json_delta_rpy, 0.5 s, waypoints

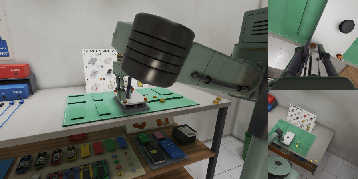R 531 294 82, 0 0 -100, 41 -91 0, 26. Base. Camera -40 462 284, 90 -33 -28, -34 -94 1

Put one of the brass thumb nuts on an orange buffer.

{"arm": {"position": {"x": 12.9, "y": -61.6, "z": 36.5}, "rotation": {"roll": -0.1, "pitch": 0.0, "yaw": 40.7}, "grip": 0.32}, "base": {"forward": 0.1, "left": 0.0, "turn_left": 0.0}}
